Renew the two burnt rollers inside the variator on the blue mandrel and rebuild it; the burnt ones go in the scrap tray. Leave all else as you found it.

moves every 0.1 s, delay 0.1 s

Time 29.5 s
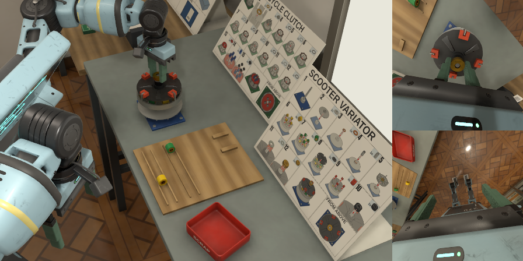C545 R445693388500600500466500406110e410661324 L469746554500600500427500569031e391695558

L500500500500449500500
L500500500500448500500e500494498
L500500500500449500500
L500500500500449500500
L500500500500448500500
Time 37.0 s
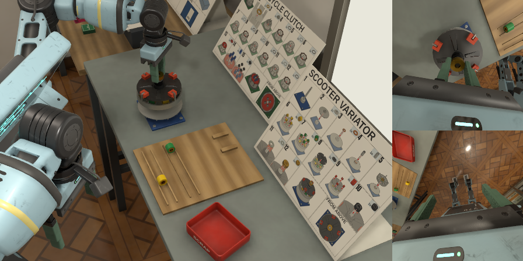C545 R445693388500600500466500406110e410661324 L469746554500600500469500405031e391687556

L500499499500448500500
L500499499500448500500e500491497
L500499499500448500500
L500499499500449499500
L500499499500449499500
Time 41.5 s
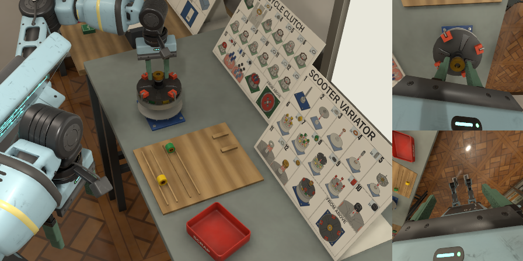C545 R445693388500600500466500406110e410661324 L469745554500600500400500496038e391692558

L500500500500552500500
L500500500500550500500e501508502
L500500500500541500500
L500500500500528500483
L500500500500505500500
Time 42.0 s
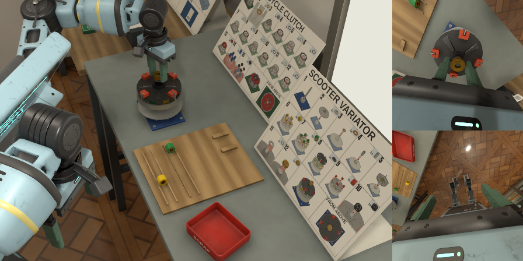C545 R445693388500600500466500406110e410661324 L469745554500600500432500573038e391696558

L500500500500482500500
L500500500500465500500
L500500500500454500500e500496499
L500500500500449500500
L500500500500448500500
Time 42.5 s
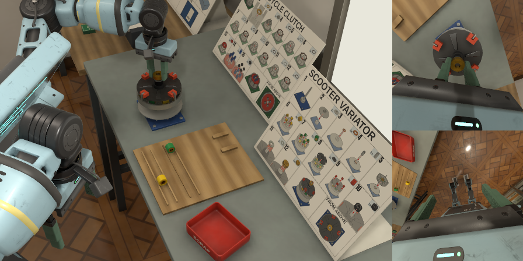C545 R445693388500600500466500406110e410661324 L469745554500600500405500530030e391694558

L500500500500448500500
L500500500500448500500e500495499
L500500500500448500500
L500500500500449500500
L500500500500449500500
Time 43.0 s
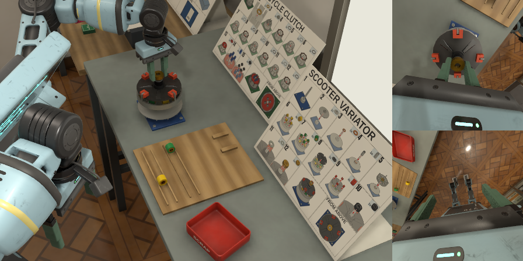C545 R445693388500600500466500406110e410661324 L469745554500600500422500438030e391690557

L500500500500448500500
L500500500500448500500
L500499500500449499500e499493497
L500499499500449499500
L500499499500448499500
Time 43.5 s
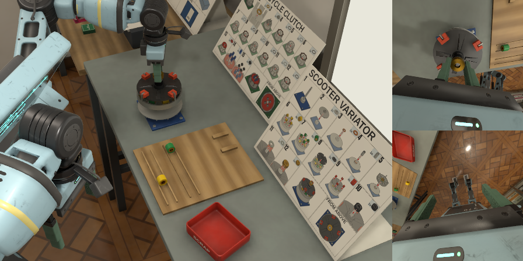C545 R445693388500600500466500406110e410661324 L469745554500600500507500400030e391685555

L500499499500448499500
L500499499500449499500
L500499499499449500500
L500499499499448500500e501490496
L500499499500448499500
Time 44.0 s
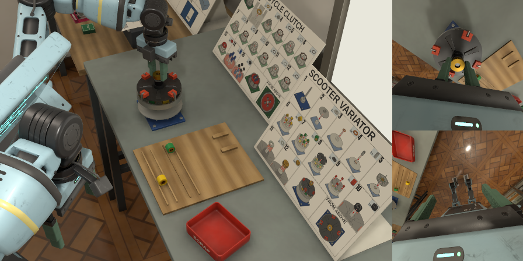C545 R445693388500600500466500406110e410661324 L469746555499600500586501449030e392678553

L500499499500448499500
L501499499500448499500
L501499499500448499500
L501499499500448499500
L501499499500449499500
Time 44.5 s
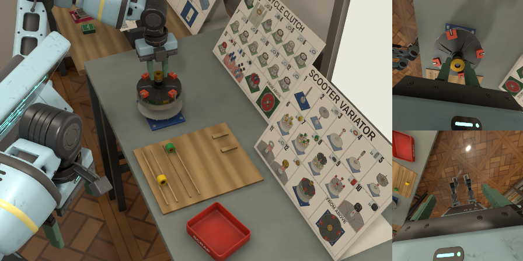C545 R445693388500600500466500406110e410661324 L468746555499600500594501534030e394671549

L501499499500449499500
L501499499500451499500
L502498499500459499500
L502498499500471499500
L502498499501484499500
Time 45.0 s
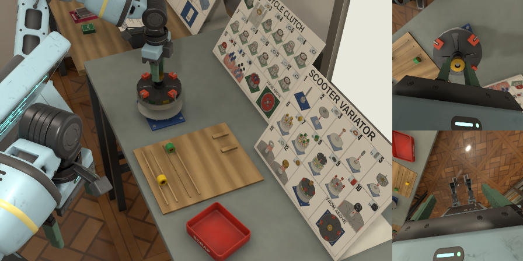C545 R445693388500600500466500406110e410661324 L468746555499600499527501596030e397662543

hold
hold
L502499499500511499510
L502499499500524499508
L501499499500537499500
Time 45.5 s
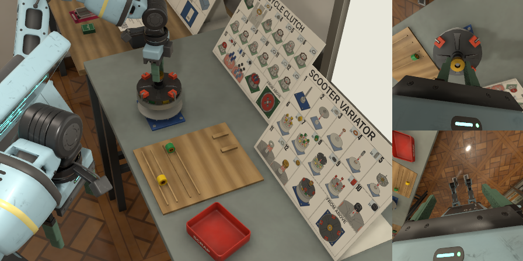C545 R445693388500600500466500406110e410661324 L468746555499600500528501596030e398661542

L501499499500547499500
L501499499500552499500
L501499499500554499500
L500500500500552500500
L500501501500551501500
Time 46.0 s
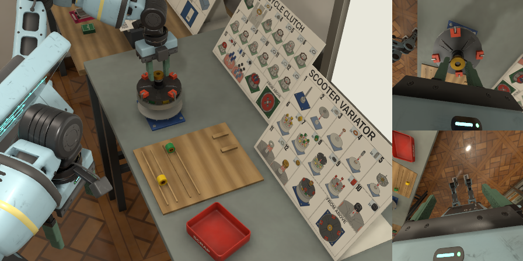C545 R445693388500600500466500406110e410661323 L469745554500600500592500538038e394670548

L500501501500552500500
L499500500500552500500
L499500500501551500500
L500500500501551500500
L500500500500552501500
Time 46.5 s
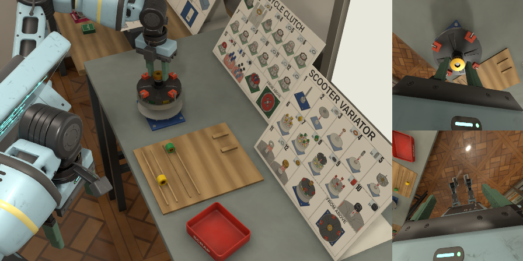C545 R445693388500600500466500406110e410661324 L469745554500600500589500454038e392678552

L500500500500551501500e500515506
L500501500500551500500
L500501500500552500500
L500500500500552500500
L500500500501552500500
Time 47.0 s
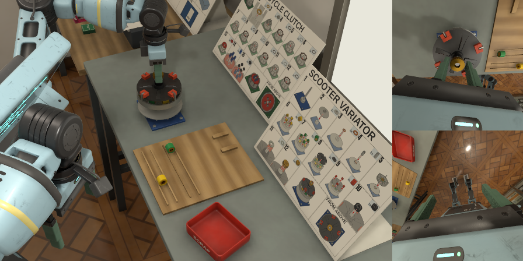C545 R445693388500600500466500406110e410661324 L469745554500600500502500400038e391685555

L500500500501551500500
L500500500500551501500
L500500500500552501500e501511504
L500501500500552500500
L500500500500551500500
